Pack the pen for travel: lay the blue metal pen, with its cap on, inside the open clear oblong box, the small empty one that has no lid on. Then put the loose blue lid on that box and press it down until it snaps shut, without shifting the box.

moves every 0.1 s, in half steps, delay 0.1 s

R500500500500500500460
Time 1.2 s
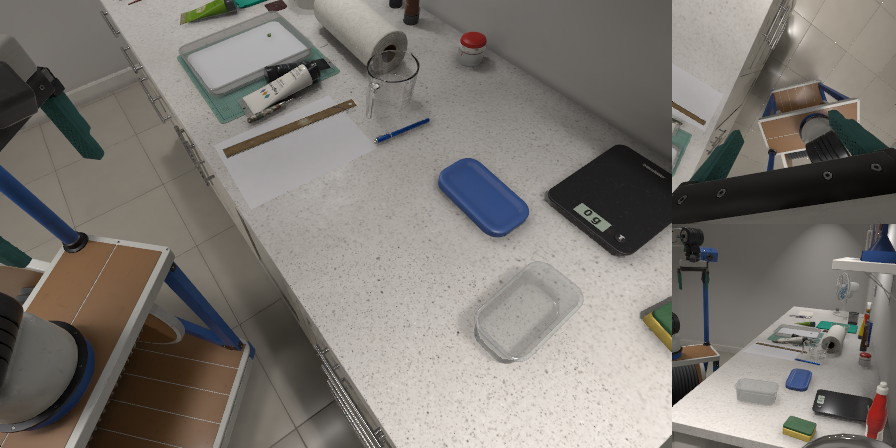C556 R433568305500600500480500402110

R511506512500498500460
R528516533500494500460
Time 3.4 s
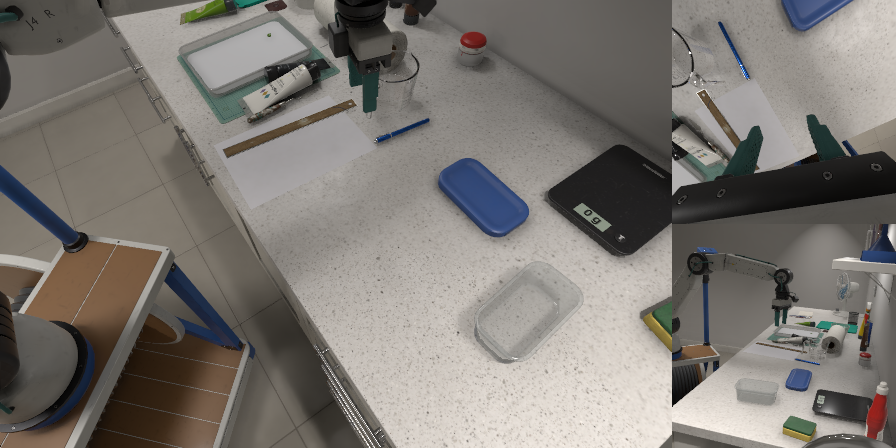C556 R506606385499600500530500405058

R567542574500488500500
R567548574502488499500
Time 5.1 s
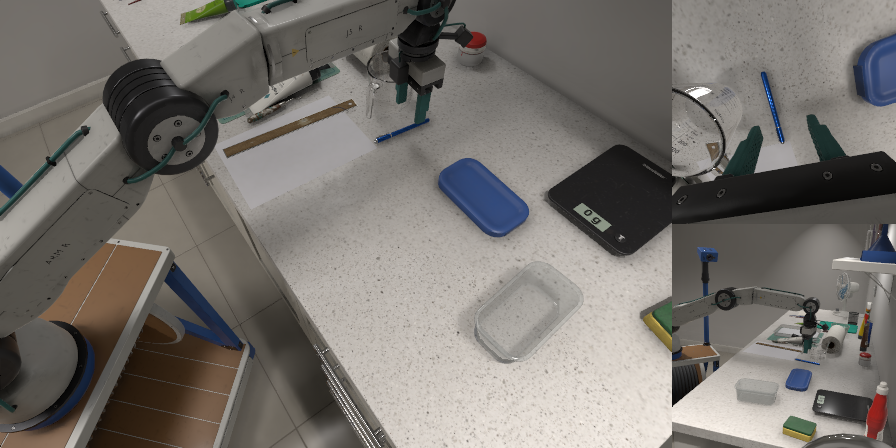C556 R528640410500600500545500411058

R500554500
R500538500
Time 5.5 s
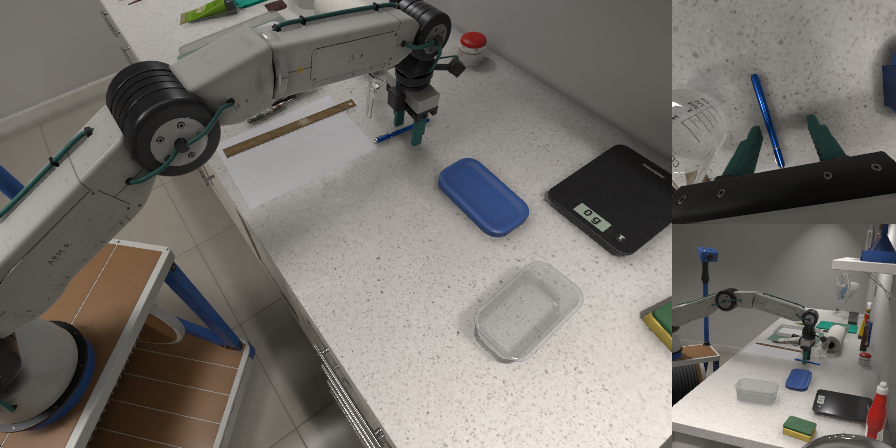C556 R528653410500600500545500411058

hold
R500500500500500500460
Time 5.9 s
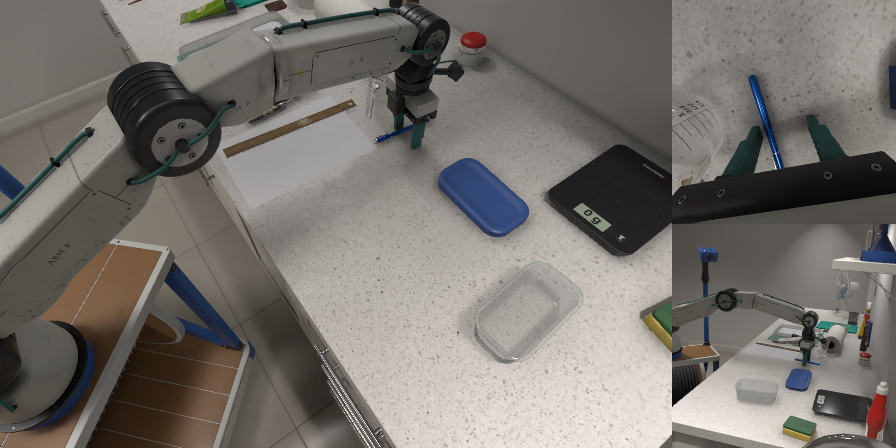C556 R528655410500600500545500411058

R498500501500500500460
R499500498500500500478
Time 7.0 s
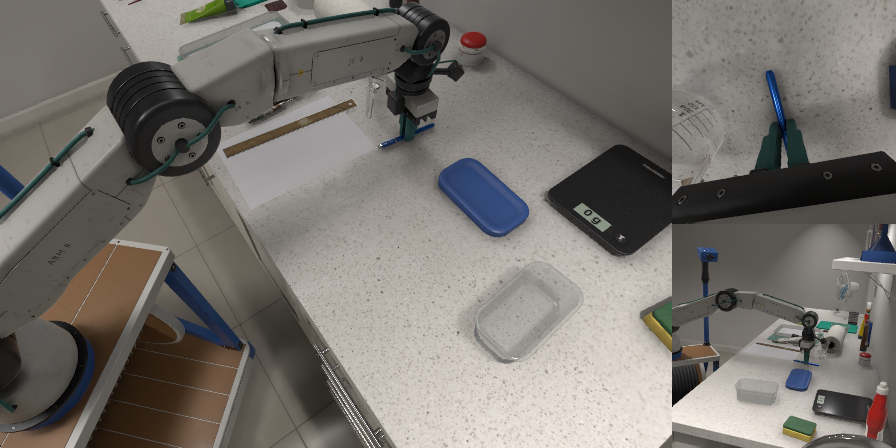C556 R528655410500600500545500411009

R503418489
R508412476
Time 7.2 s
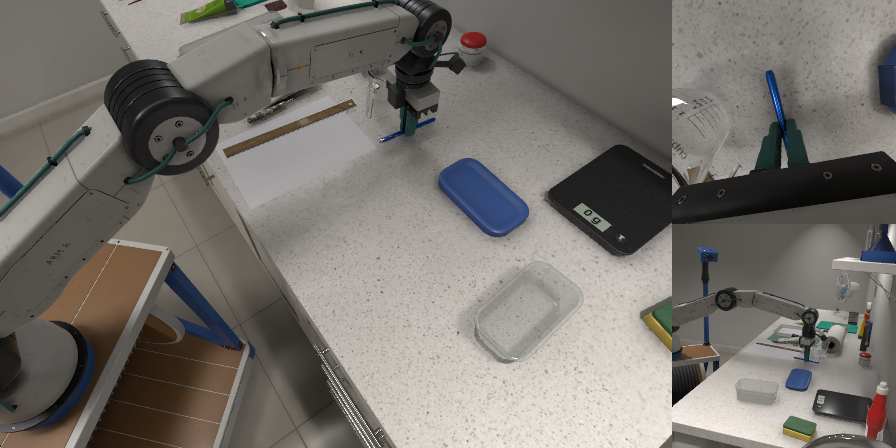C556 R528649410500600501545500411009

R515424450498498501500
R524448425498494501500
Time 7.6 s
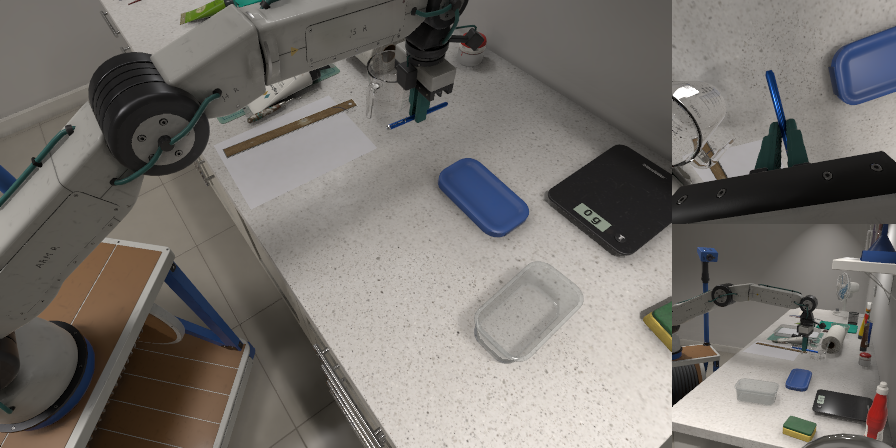C556 R532633399500600500547500412009

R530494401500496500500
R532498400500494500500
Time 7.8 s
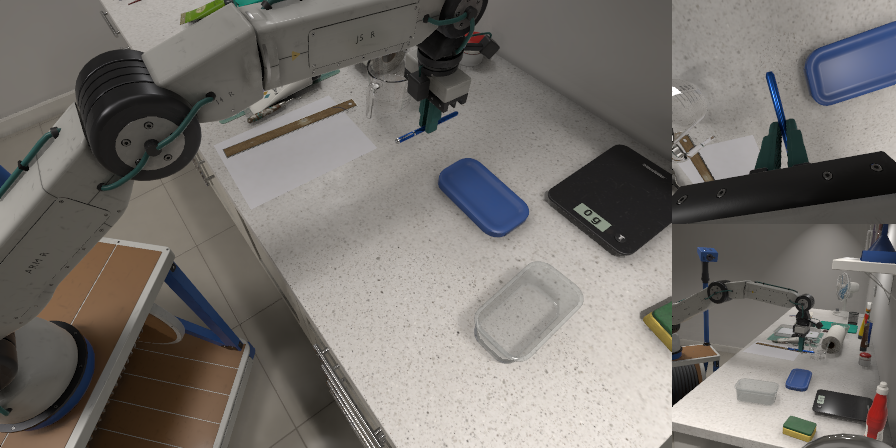C556 R535631389500600500548500412008

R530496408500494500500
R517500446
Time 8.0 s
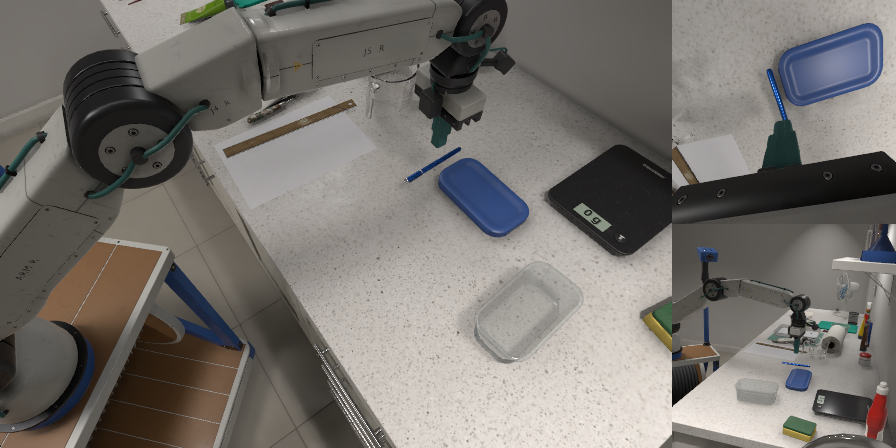C556 R538631378500600501550501414000

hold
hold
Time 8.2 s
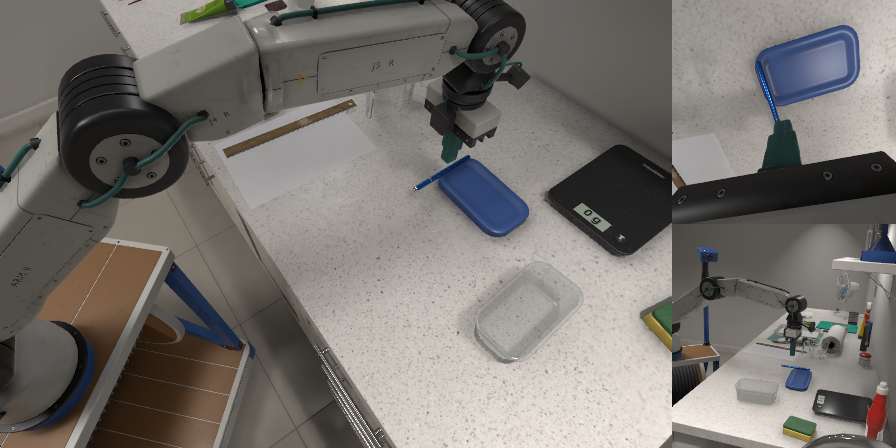C556 R541631371500600501551501414000

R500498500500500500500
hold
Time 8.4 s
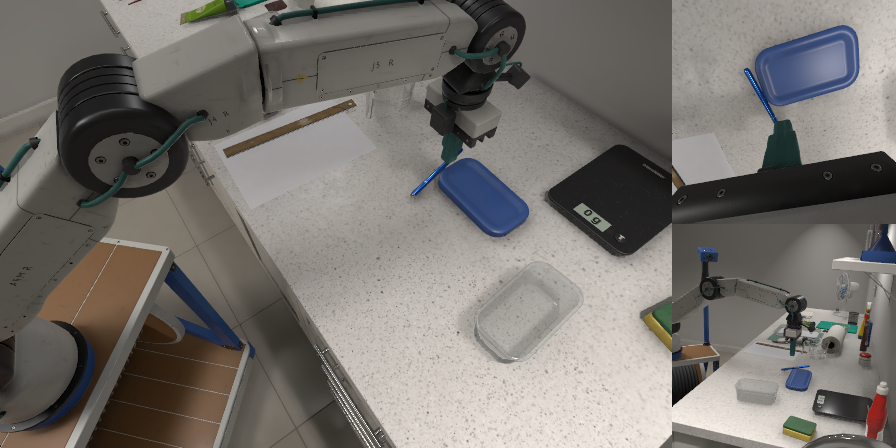C556 R541631371500600501551501414000

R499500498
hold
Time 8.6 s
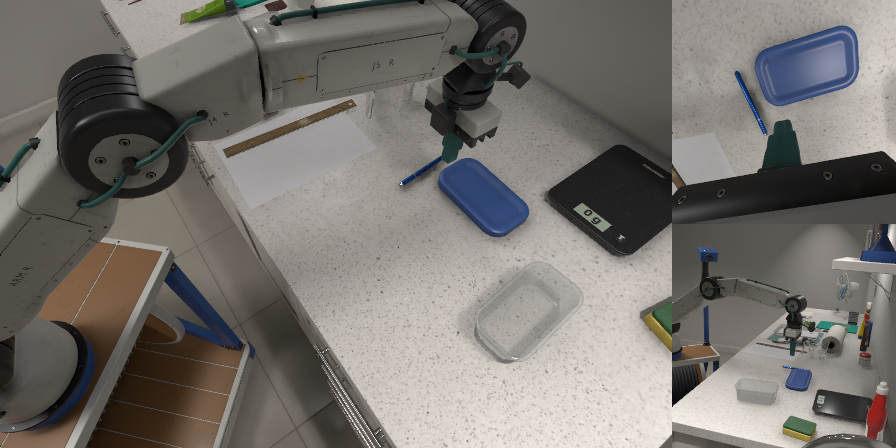C556 R541630371500600501551501414000

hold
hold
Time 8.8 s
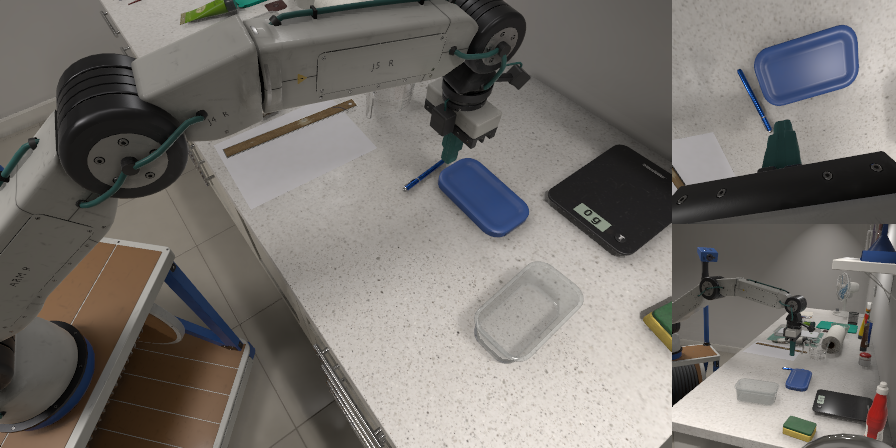C556 R540631371500600501551501414000

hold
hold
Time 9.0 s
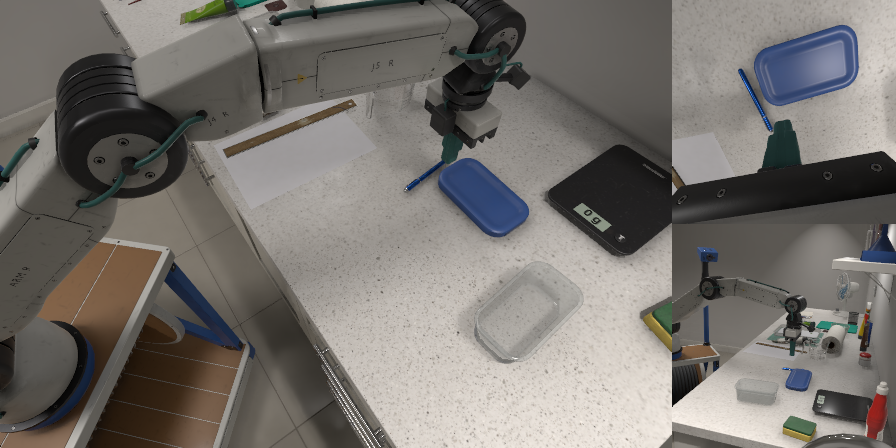C556 R540631371500600501551501414000

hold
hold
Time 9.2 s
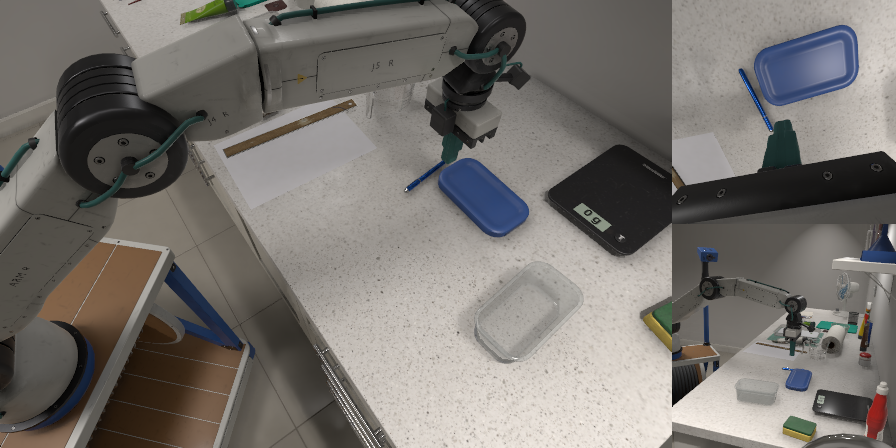C556 R540631371500600501551501414000

R486506512500492500534
R472514524499484498500
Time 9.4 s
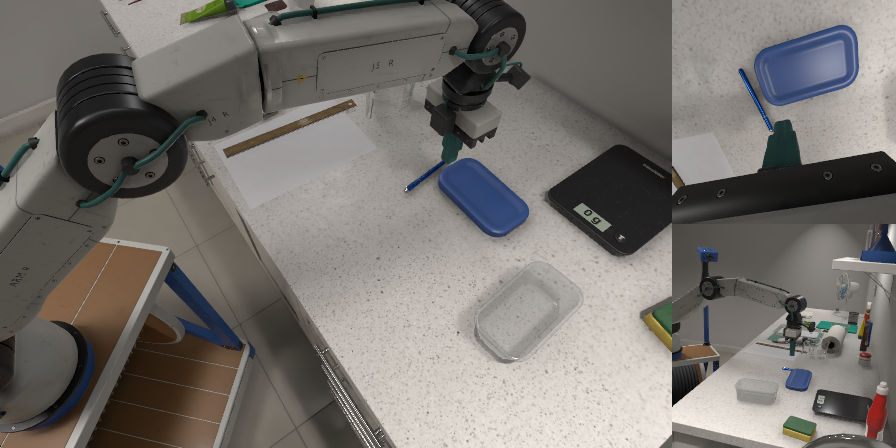C556 R540631371500600501551501414000

R461530533499480498500
R460550536500478500500
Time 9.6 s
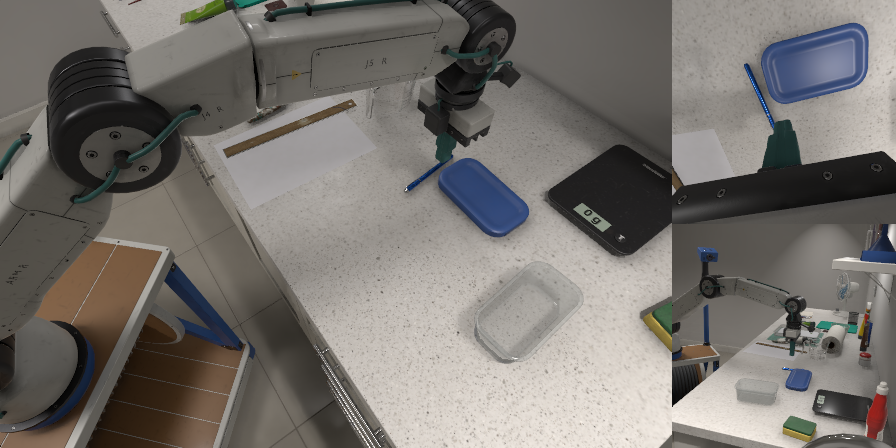C556 R537632373500600500557500418006

R474568524498486501500
R488574508500494500500
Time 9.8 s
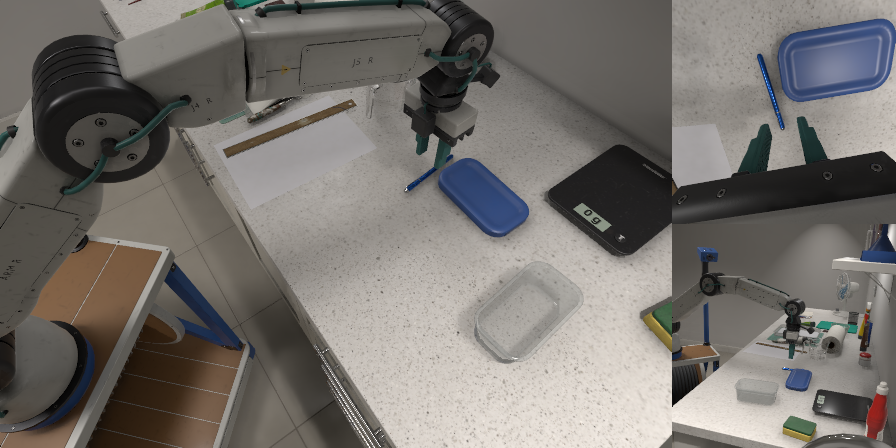C556 R533638377500600500563500423034

R496566502
R500548500
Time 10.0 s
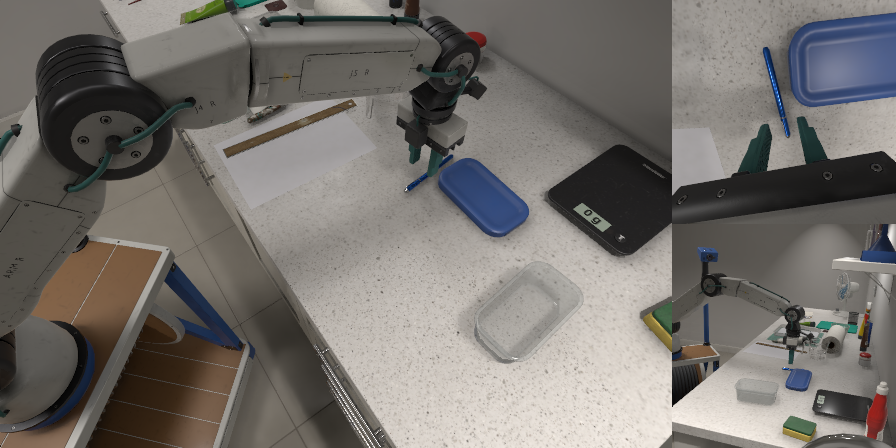C556 R532646379500600500565500424034

R500534500
R499520498
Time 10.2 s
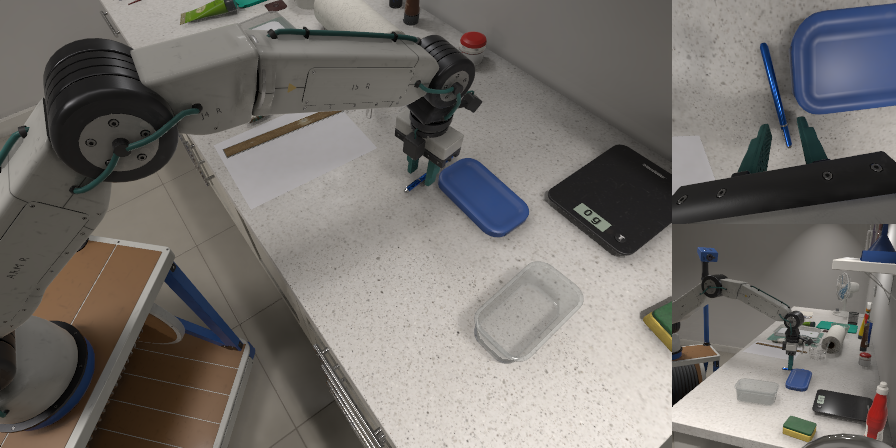C556 R532652379500600500565500424034

R500510500
hold
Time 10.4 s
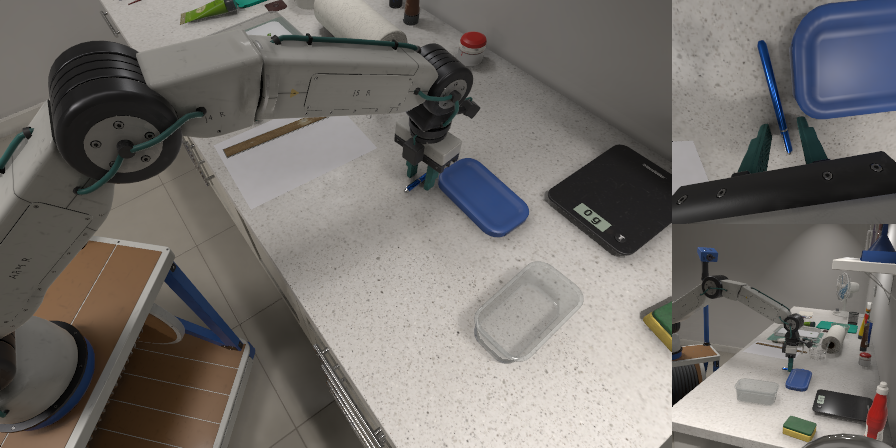C556 R532654379500600500565500424034

hold
R499498498500500500466
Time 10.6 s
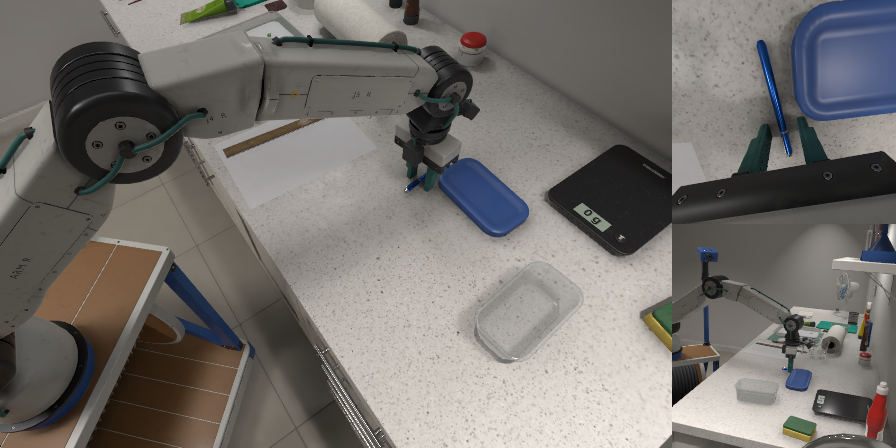C556 R532655379500600500565500424034

hold
R500500500
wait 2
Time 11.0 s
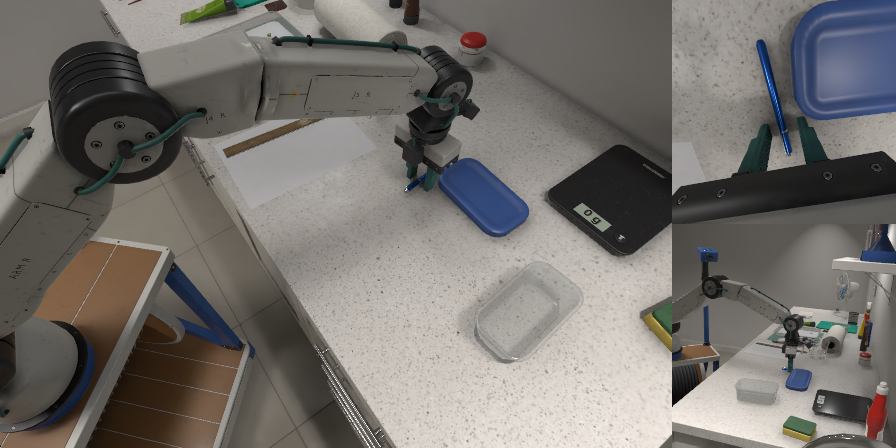C556 R532655379500600500565500424032

hold
hold
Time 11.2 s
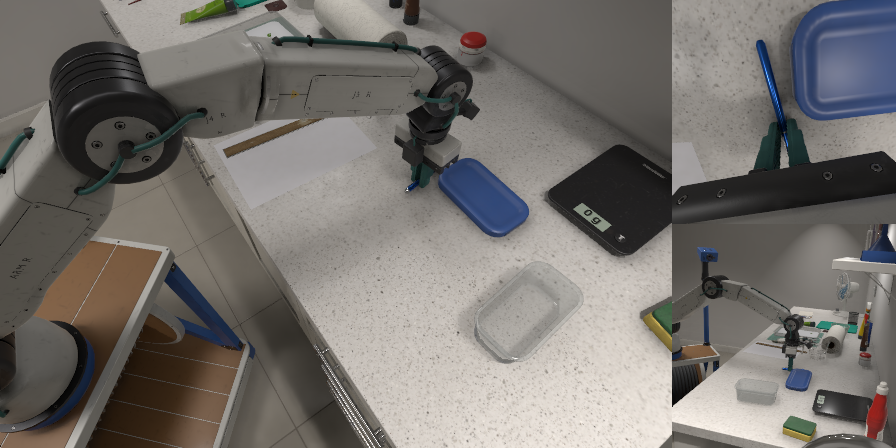C556 R532655379500600500565500424010

hold
R500470500
R501438497
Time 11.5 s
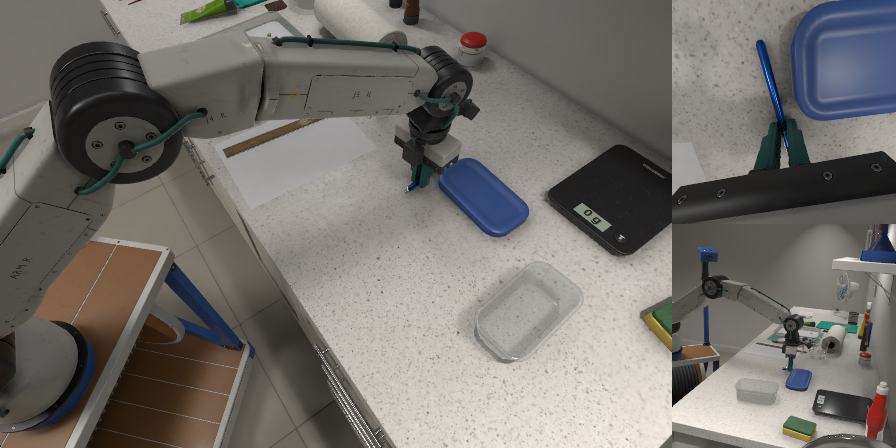C556 R532654379500600500565500424010

R504414487
R510410470
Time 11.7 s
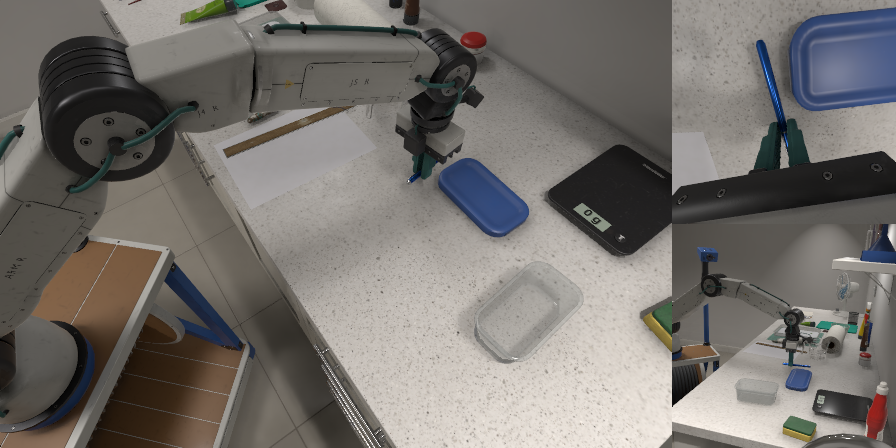C556 R532646378500600500565500424010

R517426442500502500500
R527450417
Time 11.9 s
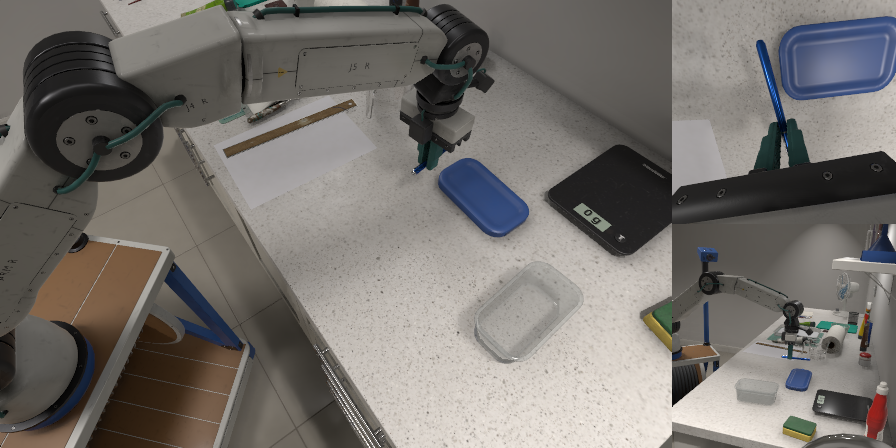C556 R533636374501600500565500424010

R533474402
R534486400498502501500
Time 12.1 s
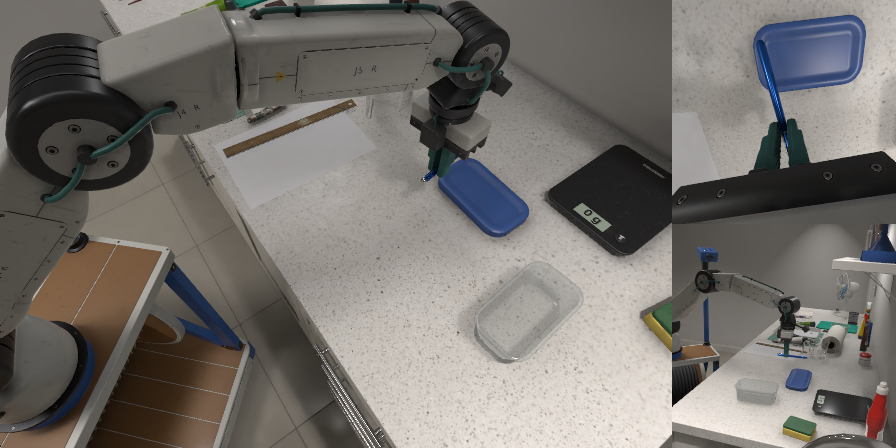C556 R537632363500600500565500424010

R532496396
R532496396500502500500
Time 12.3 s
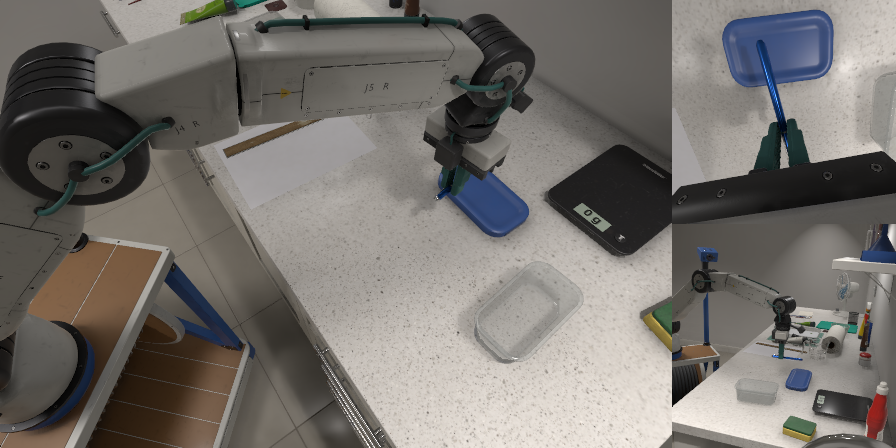C556 R540631352500600500564500423010

R535496397
R535496397500502500500
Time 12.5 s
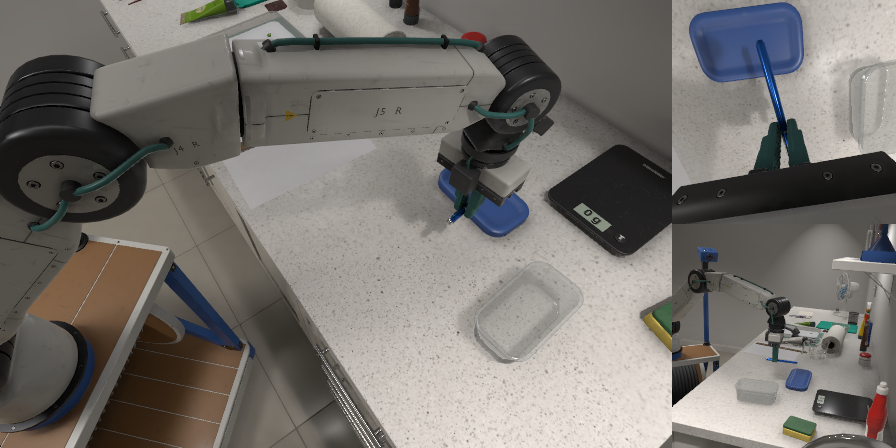C556 R544630340500600500564500423010

R533498398
R532496396499502498500
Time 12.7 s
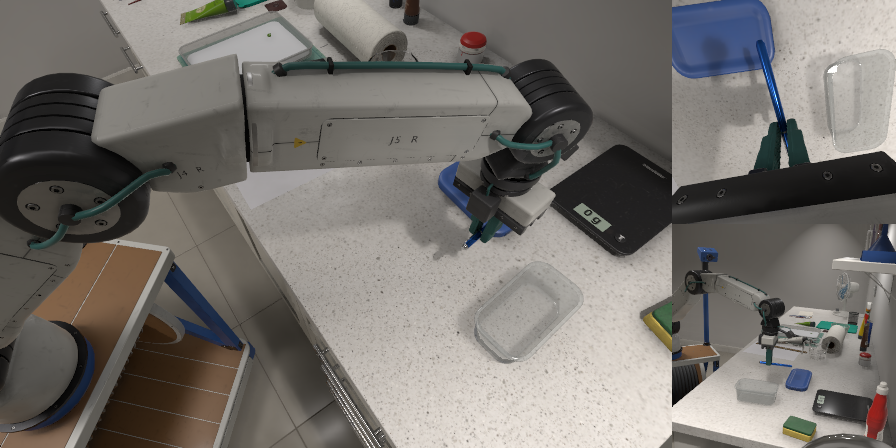C556 R547630329500600501563501422010

R533496398
R531496403498502501500
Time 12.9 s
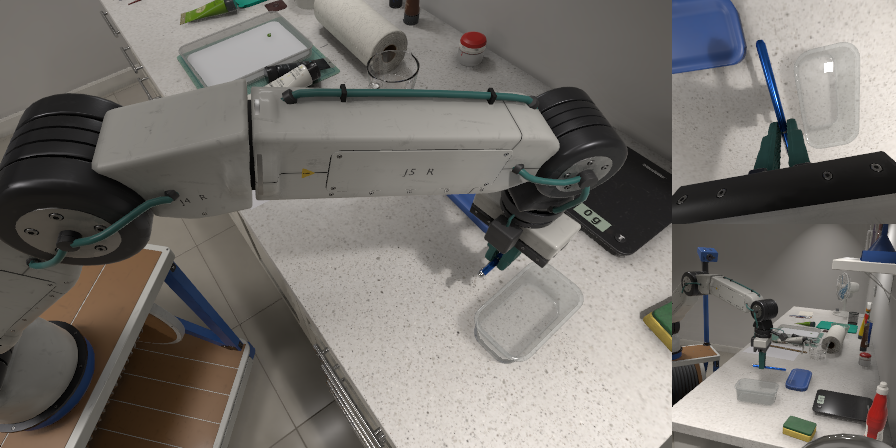C556 R551629317500600501563500422010

R525498422498502501500
R517498446
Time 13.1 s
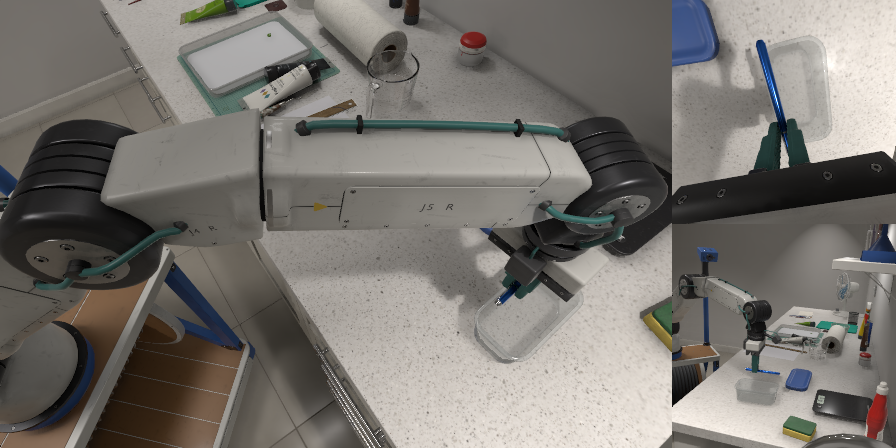C556 R554629307500600500562500422010

R509500473
R503500492
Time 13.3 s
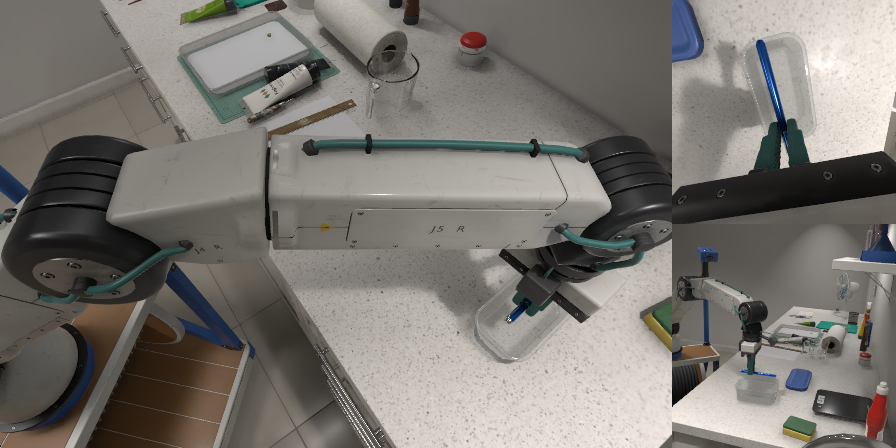C556 R556629302500600500562500421010

R500498500
hold
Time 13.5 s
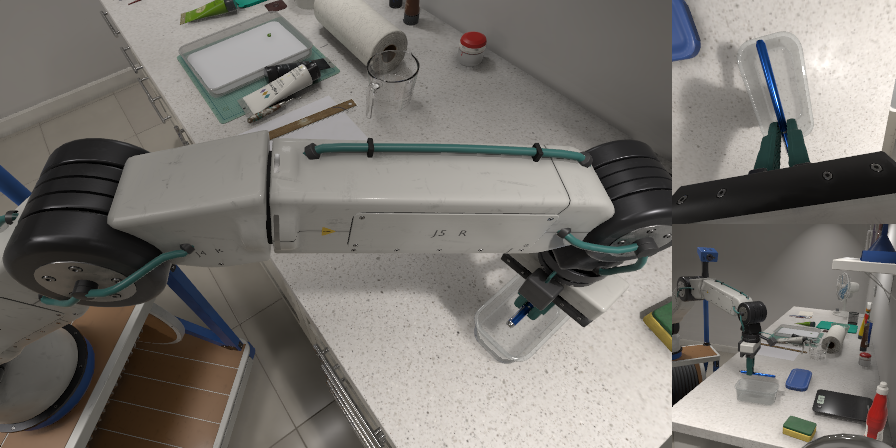C556 R556629302500600500562500421010

R500504500
R500526500
R500554500
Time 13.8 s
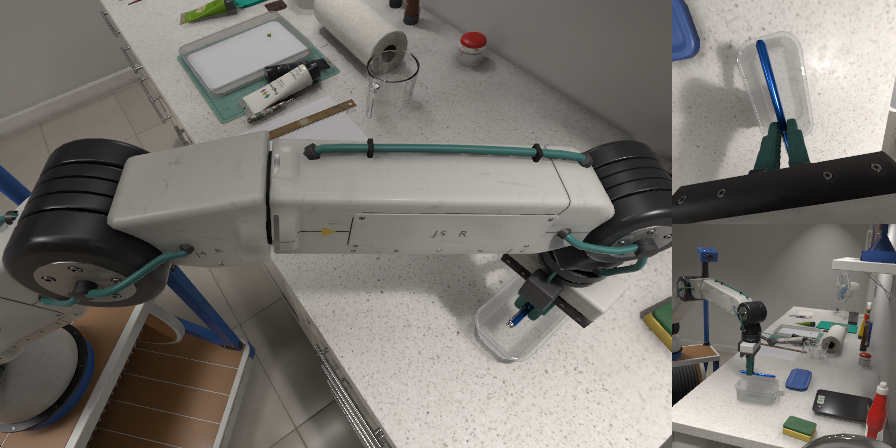C556 R556629302500600500562500421010

R498574501
R498580501
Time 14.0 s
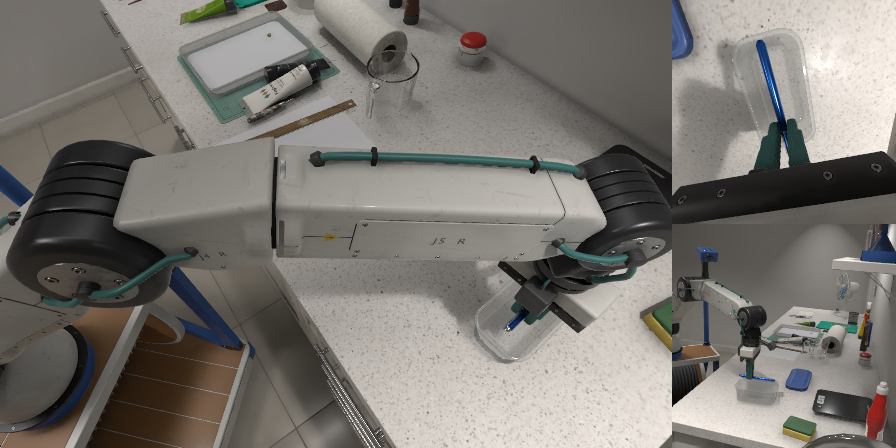C556 R556635302500600500562500421010

R500570500
R500554500
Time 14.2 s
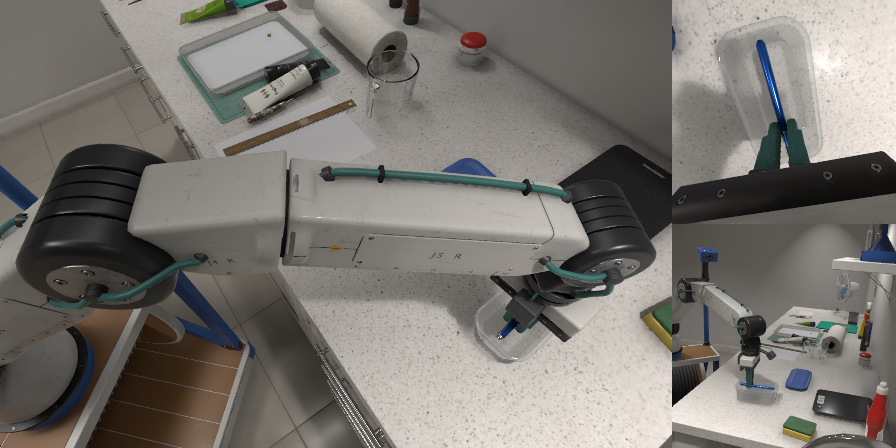C556 R556644302500600500562500421010

R500536500
R500524500500500500516
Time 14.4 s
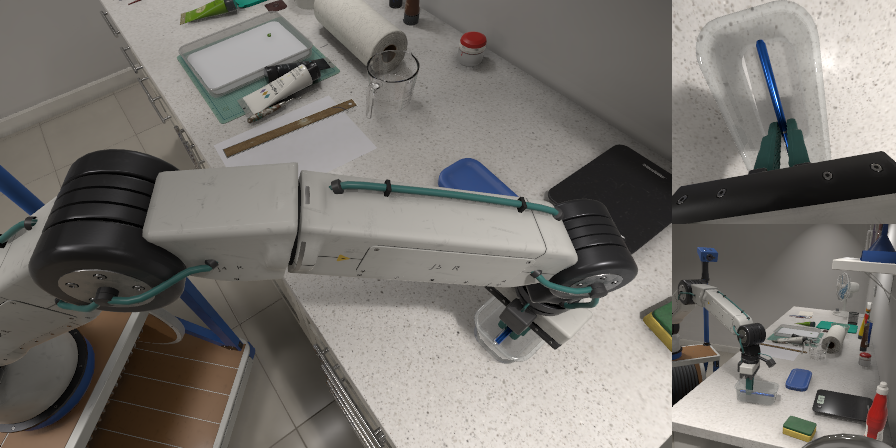C556 R556651302500600500562500421010

hold
R500504500
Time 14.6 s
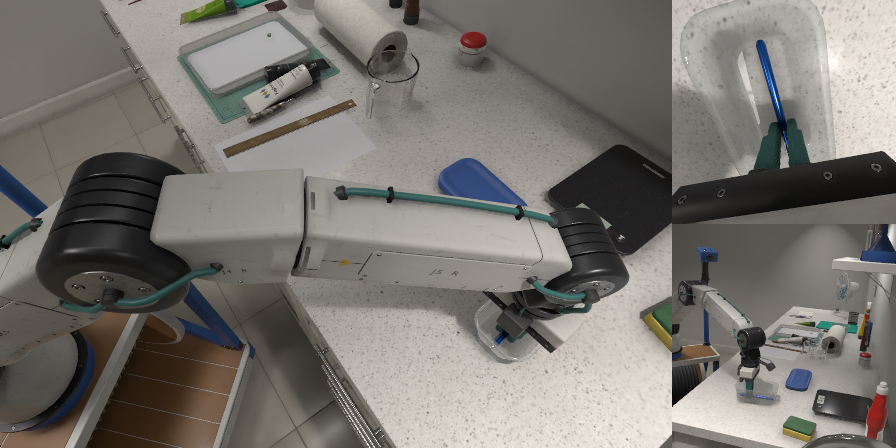C556 R556653302500600500562500421010

hold
hold
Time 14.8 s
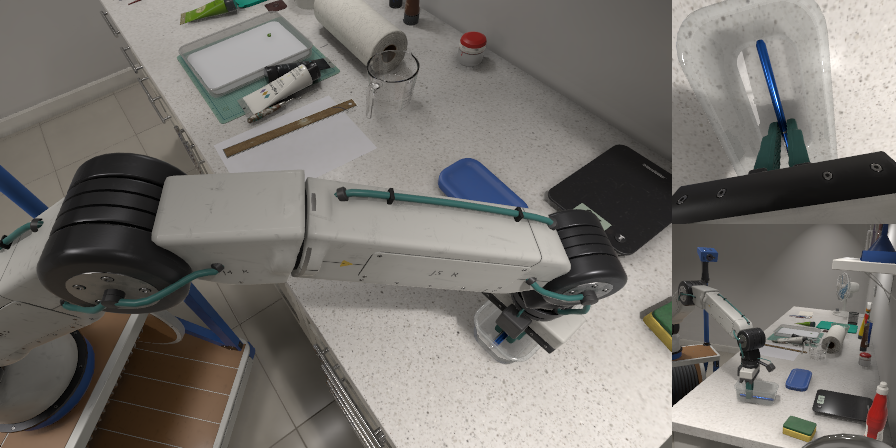C556 R556654302500600500562500421019

hold
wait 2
R500470500
